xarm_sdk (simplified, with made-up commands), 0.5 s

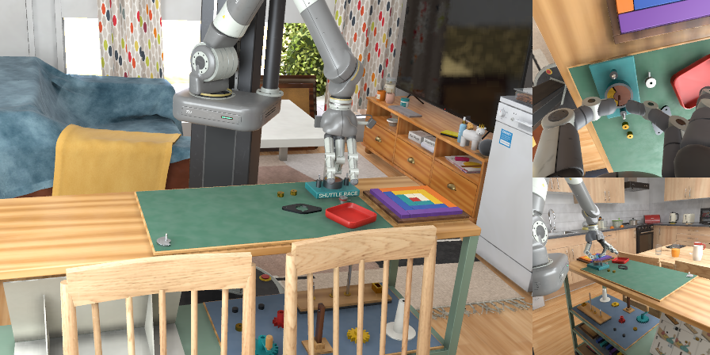R 293 479 914, 6 2 -100, 93 35 7, 14, tips 0 -20 158, 30 124 157, 0 17 160, -30 124 157. Base. Camera 1933 750 1494, -90 -26 -35, -29 95 6
arm.set_servo_cartesian([293.3, 478.6, 913.9, 176.3, 0.1, 110.7])
arm.set_gripper_position(77)
arm.move_thumb(0.0, -19.6, 158.0)
arm.move_index(30.3, 124.3, 157.3)
arm.move_middle(0.0, 17.4, 160.1)
arm.move_ring(-30.3, 124.4, 157.1)
base.move(0.0, 0.0, 0.0)

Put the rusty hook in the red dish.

arm.set_servo_cartesian([294.1, 480.1, 894.5, 176.3, 0.1, 110.7])
arm.move_thumb(0.0, -19.4, 158.0)
arm.move_index(30.3, 124.8, 157.0)
arm.move_middle(0.0, 17.1, 160.3)
arm.move_ring(-30.3, 124.2, 157.1)
